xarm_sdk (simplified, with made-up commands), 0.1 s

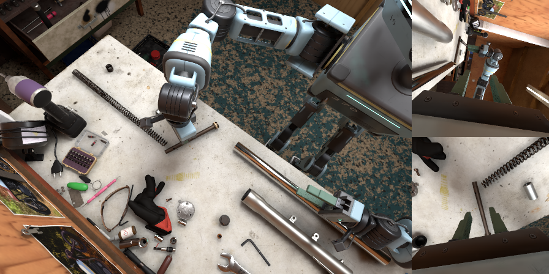R 557 -413 87, 1 0 -100, -38 -92 -1, 40. L 489 -32 145, 17 -98 6, -1 5 100, 46. Camera 742 -214 779, -31 -18 -94, -61 79 5
right.set_servo_cartesian([557.4, -412.7, 87.1, -179.6, -0.4, -22.5])
right.set_gripper_position(307)
left.set_servo_cartesian([488.7, -31.7, 144.9, 86.8, 0.1, 9.6])
left.set_gripper_position(357)

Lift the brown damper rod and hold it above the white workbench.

right.set_servo_cartesian([535.1, -403.6, 51.5, -179.4, -0.1, -22.5])
right.set_gripper_position(295)
left.set_servo_cartesian([489.0, -31.7, 144.7, 86.9, 0.1, 9.6])
